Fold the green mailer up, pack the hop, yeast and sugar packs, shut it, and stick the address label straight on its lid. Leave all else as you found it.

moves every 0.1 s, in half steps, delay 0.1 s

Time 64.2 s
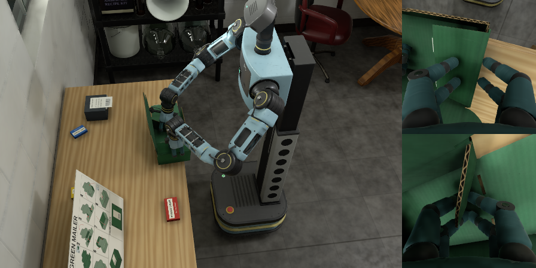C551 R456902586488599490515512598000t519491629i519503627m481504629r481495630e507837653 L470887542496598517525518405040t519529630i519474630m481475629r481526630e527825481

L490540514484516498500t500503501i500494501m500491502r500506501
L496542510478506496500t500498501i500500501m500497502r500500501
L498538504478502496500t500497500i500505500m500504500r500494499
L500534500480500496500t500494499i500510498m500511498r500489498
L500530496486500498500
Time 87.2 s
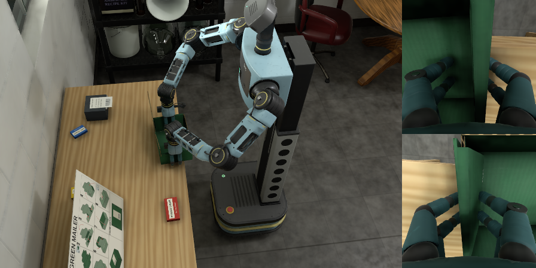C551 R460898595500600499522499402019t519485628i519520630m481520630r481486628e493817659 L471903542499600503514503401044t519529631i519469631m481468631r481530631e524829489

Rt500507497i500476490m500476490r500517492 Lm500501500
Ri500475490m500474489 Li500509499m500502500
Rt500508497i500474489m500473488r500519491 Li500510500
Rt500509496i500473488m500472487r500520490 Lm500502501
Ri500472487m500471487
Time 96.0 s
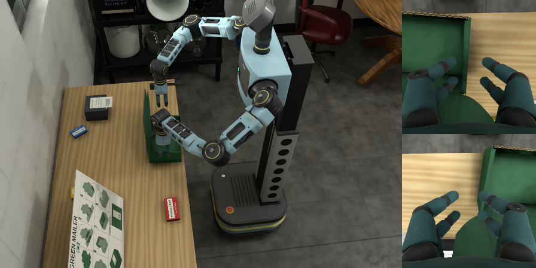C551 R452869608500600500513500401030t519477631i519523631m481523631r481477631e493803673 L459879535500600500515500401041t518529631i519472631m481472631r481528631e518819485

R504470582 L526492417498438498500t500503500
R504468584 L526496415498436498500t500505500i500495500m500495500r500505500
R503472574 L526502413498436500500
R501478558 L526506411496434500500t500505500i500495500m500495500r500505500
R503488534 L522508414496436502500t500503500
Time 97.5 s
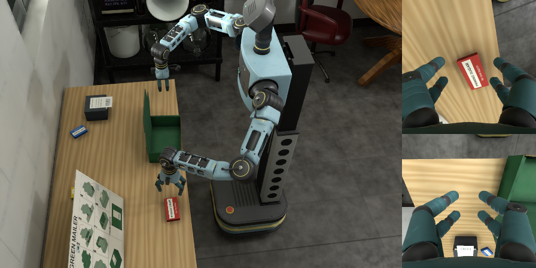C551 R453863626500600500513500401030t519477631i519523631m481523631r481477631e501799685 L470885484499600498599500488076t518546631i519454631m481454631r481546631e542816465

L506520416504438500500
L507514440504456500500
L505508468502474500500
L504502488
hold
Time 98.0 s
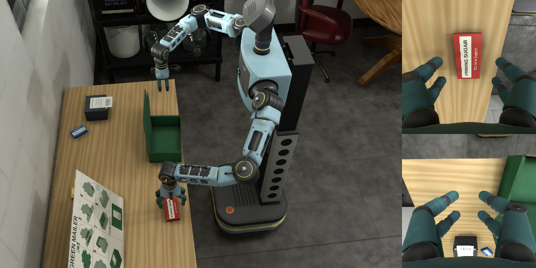C551 R453863625500600500513500401030t519477631i519523631m481523631r481477631e501799685 L470888473500600500599500517081t518549631i519452631m481452631r481548631e544815463

hold
hold
L500522502t500498500i500503500m500503500r500496500
L498546502t500494500i500509500m500508500r500491500
L500560502t500499500i500502500m500502500r500497500
L500560502t500495500i500508500m500507500r500492500
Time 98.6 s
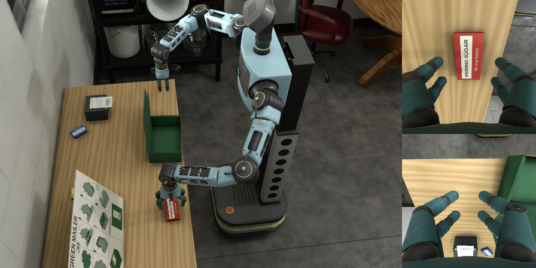C551 R453863625500600500513500401030t519477631i519523631m481523631r481477631e501799685 L470892473500600500599500517073t518545631i519456631m481456631r481543631e543817465

L502558502t500498500i500503500m500502500r500497500
L502552500498498502500t500494500i500509500m500508500r500491500
L502538502t500499500i500498500m500499500r500503500
Lr500504500
hold
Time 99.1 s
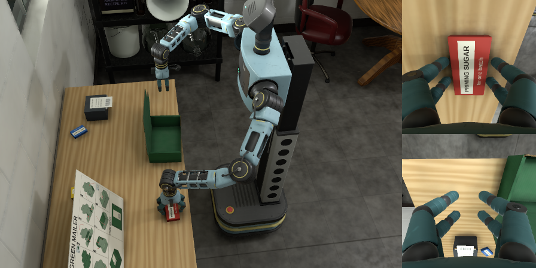C551 R453863625500600500513500401030t519477631i519523631m481523631r481477631e501799685 L470902473500600500598500518064t518541631i519461631m481460631r481539631e542821468

Lt500494500i500507500m500506500r500493500
Lt500488500i500512500m500511500r500488500
L502498500t500488500i500512500m500511500r500488500
Lt500500499i500501500m500501500r500498500
Lt500498499i500507499m500507499r500494499
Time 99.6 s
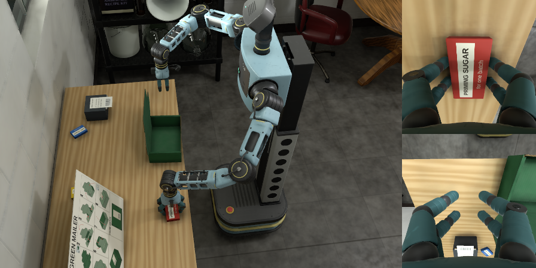C551 R453863626500600500513500401030t519477631i519523631m481523631r481477631e501799685 L470903473500600499598500518055t518535631i519464632m481464632r481535631e542821468

Lt500493499i500514498m500513498r500488498
Lt500491499i500515497m500515497r500486497
hold
hold
Lm500513498r500486498
hold
hold
L502496502
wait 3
L502478500
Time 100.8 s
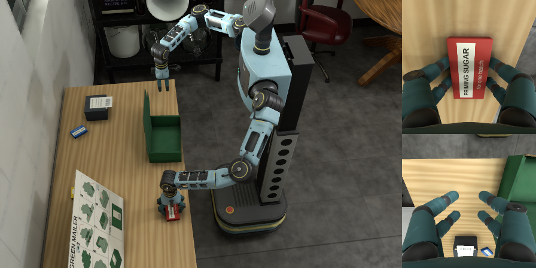C551 R453863625500600500513500401030t519477631i519523631m481523631r481477631e501799685 L470903473500600499598500518053t518535631i519466631m481466631r481535631e542821468

L502456502
L502436504
L502426508
L500430522500502500500
L499442538
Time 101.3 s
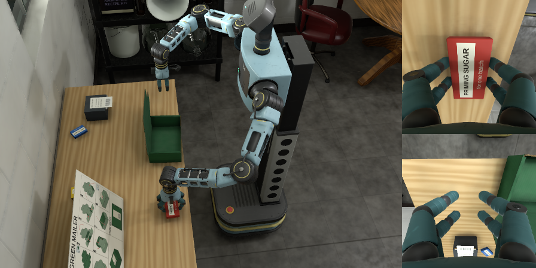C551 R453863625500600500513500401030t519477631i519523631m481523631r481477631e501799685 L470893474499600499598501518053t518535631i519466631m481466631r481535631e544817465

L495454560
L495464574500502500500
L496470580
L496474582500504502500e478504512
L496474582
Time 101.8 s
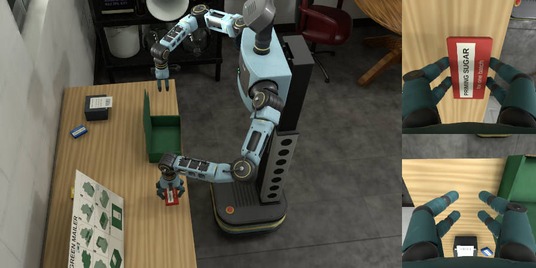C551 R453863625500600500513500401030t519477631i519523631m481523631r481477631e501799685 L469885487499600499599501516053t518535631i519466631m481466631r481535631e542817466

L496476586498504502500
L496476590500504500500
L494476590500504500500
L494478588500504500500
L494482584500504500500
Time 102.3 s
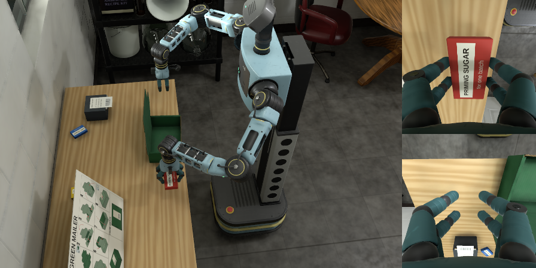C551 R453863626500600500513500401030t519477631i519523631m481523631r481477631e501799685 L468880504499600498599502513053t518535631i519466631m481466631r481535631e536820470

L494482582502504502500
L494484584502504502500
L492486588502504500500
L488488590502504500500
L486488588502504500500
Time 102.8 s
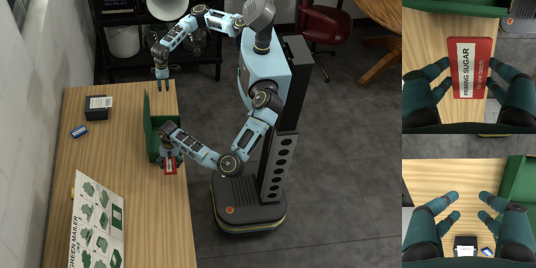C551 R453863626500600500513500401030t519477631i519523631m481523631r481477631e501799685 L466878521498600499599502511053t518535631i519466631m481466631r481535631e528823478

L486492586502506500500
L486494582
L484496582500504500500e455504555
L478500592502504500500e451502567
L472506605502506500500e448502583
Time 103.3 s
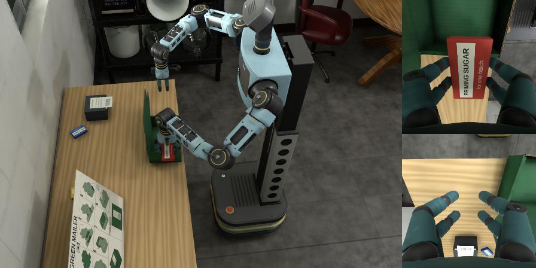C551 R453863626500600500513500401030t519477631i519523631m481523631r481477631e501799685 L463877538499600499600501508053t518535631i519466631m481466631r481535631e520825489

L468508611500506500500e448500595
L468510607500506500500e452496595
L477506576
hold
hold
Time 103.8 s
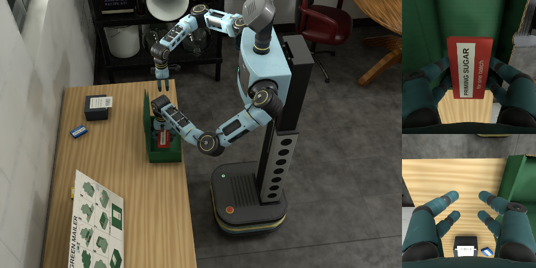C551 R453863626500600500513500401030t519477631i519523631m481523631r481477631e501799685 L457878558500600499600500504053t518535631i519466631m481466631r481535631e512825505

hold
hold
hold
hold
hold
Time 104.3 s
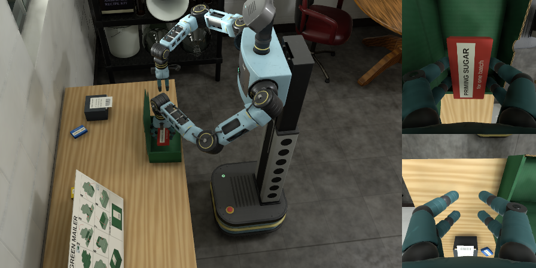C551 R453863626500600500513500401030t519477631i519523631m481523631r481477631e501799685 L456878559499600500600501504053t518535631i519466631m481466631r481535631e512825505

L502500498
hold
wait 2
L506520498
L508546498500502500500
L508574498
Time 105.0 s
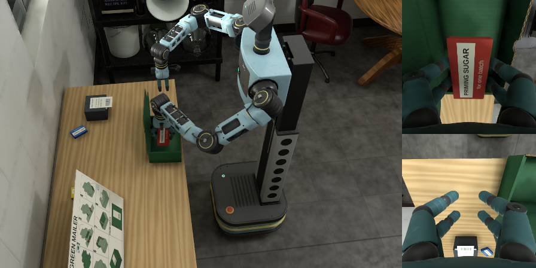C551 R453863626500600500513500401030t519477631i519523631m481523631r481477631e501799685 L457880559499600500600501504053t518535631i519466631m481466631r481535631e512826505

L506590498
L504592498
L502584498
L504566498
L502548500t500494499i500510498m500509498r500489498
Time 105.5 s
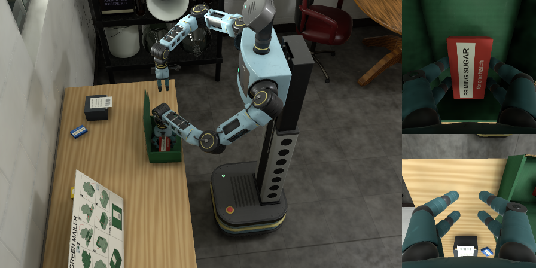C551 R453863626500600500513500401030t519477631i519523631m481523631r481477631e501799685 L457898559500600500600500503053t518535631i519466631m481466631r481535631e515830510

L504528498t500498500i500503500m500503500r500496500
Lt500501500i500499500m500499500r500501500
Lt500503500i500497500m500497500r500503500
L502500498t500505500i500496500m500496500r500505500
Lt500510500i500490500m500490500r500510500
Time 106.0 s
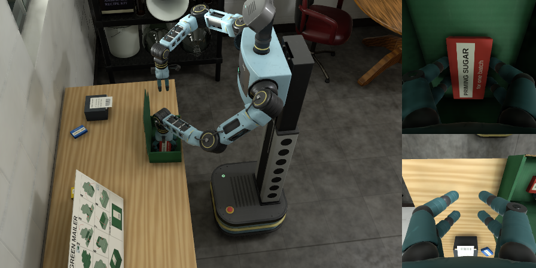C551 R453863626500600500513500401030t519477631i519523631m481523631r481477631e501799685 L457902559500600500600501503058t518537631i519463631m481463631r481537631e515831511

Lt500507500i500492500m500492500r500508500
Lt500506500i500495500m500495500r500507500
Lt500501500r500503500
Lr500501500
Lr500499500
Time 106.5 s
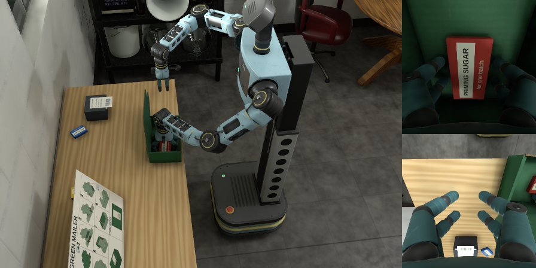C551 R453863626500600500513500401030t519477631i519523631m481523631r481477631e501799685 L457903558499600500600501503073t518545631i519456631m481456631r481545631e515831511

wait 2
L502474500
L502446500
L502414500
L504392498e483470472
L508386494504500500500
L514388486510500498500i500499500m500499500r500501500
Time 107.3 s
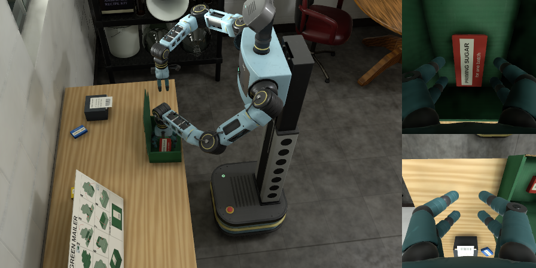C551 R453863626500600500513500401030t519477631i519523631m481523631r481477631e501799685 L457889559499600500600501503073t518545631i519456631m481456631r481545631e514827506

L531398469524498498500
L547406451536498497500t500501500
L559416439544500499500i500499500
L561422433548500499500m500499500r500501500
L559430431548500499500i500499500
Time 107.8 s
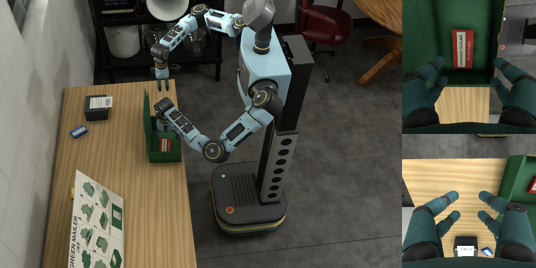C551 R453863626500600500513500401030t519477631i519523631m481523631r481477631e501799685 L464870552499598520600500504075t518546631i519455631m481455631r481545631e523827488

L557434433546500497500i500499500m500499500r500501500
L551442437542500497500m500499500
L547446439540500497500t500501500i500498500m500498500r500501500
L543450439538500499500
L543450435536500499500t500501500r500502500
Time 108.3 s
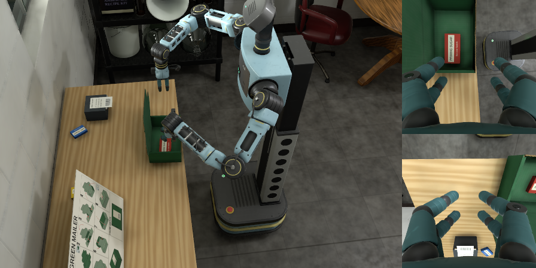C551 R453863626500600500513500401030t519477631i519523631m481523631r481477631e501799685 L474857540500588548600498504076t518546631i519454631m481454631r481546631e539825472

L543452431536500499500t500501500
L541454429534500499500t500501500i500499500m500499500
L539458429530500501500t500501500
L535462429526500502500t500501500i500498500m500499500r500501500e565454461
L533466431522498504500t500501500i500499500m500499500e559452465
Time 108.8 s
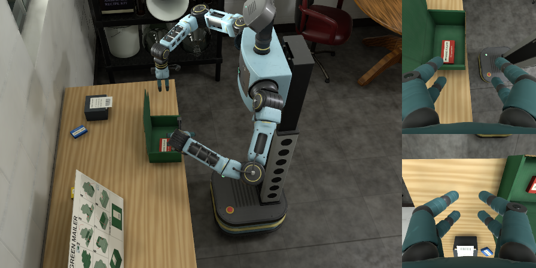C551 R453863626500600500513500401030t519477631i519523631m481523631r481477631e501799685 L482848526500574567600497504079t518548631i519453631m481453631r481548631e554818462

L531470431518498504500t500502500i500498500m500498500r500502500
L529472433512498506500t500501500i500499500r500501500
L527472431508498506500t500501500i500499500r500502500
L527474427504496508500t500501500i500499500r500501500
L529476425500496508500i500498500m500499500r500501500
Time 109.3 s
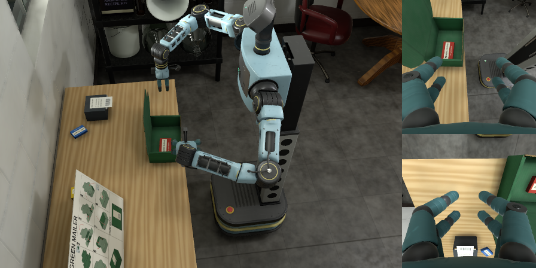C551 R453863625500600500513500401030t519477631i519523631m481523631r481477631e501799685 L487842512496567574600500505082t518549631i519451631m481451631r481549631e566806456

L529478425496496510500t500501500r500501500e550446489
L527478425492496512500t500501500m500498500e550496503
L529480423488494514500r500501500e552536515
L529482421484492516500t500501500i500499500r500502500
L531484421480490516500t500501500
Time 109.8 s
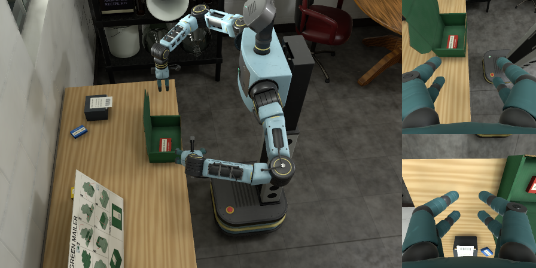C551 R453863625500600500513500401030t519477631i519523631m481523631r481477631e501799685 L491837497487569572599509509085t518550631i519450631m481449631r481550631e576805456

L531484423478488516500t500501500i500499500m500499500
L531484425474486516500t500501500
L531484423470486519500t500501500i500499500m500499500r500501500
L532482419466484523500t500501500
L536482415462482525500t500501500i500498500m500499500r500501500
